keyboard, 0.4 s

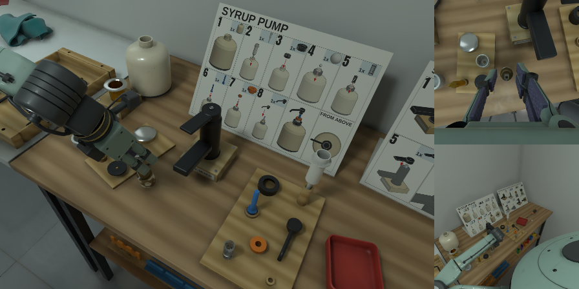R -136 489 414, 29 90 33, 76 0 -65, 38. Camera 589, 4 73 68, 100 -5 0

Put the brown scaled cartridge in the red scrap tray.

> f13
